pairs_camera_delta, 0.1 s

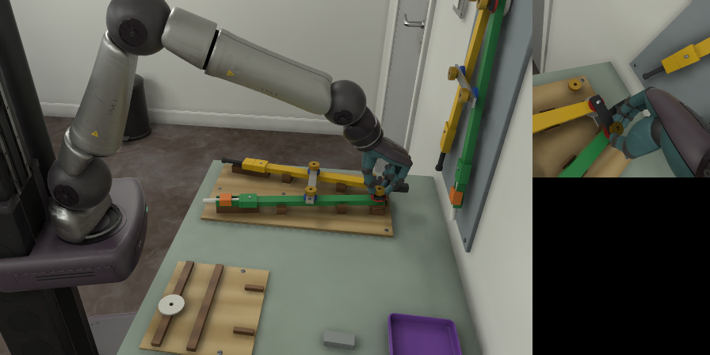R 231 20 938, 0 85 53, 94 -19 30, 15, tips 16 31 124, 23 62 125, 6 60 125, -10 41 57, -22 42 51. Base. Camera 593, -1 -84 -54

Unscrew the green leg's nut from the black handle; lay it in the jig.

position x=-1 y=+2 z=-2 rotation rx=+0.7 ry=-25.2 rz=-16.2 grip=-15 thumb thumb_x=-2 thumb_y=+15 thumb_z=-5 index index_x=+0 index_y=-8 index_z=-2 middle middle_x=+0 middle_y=-8 middle_z=-3 ring ring_x=+0 ring_y=+0 ring_z=+0 little little_x=+0 little_y=+0 little_z=+0 | base forward=+0 left=+0 turn_left=+0.0
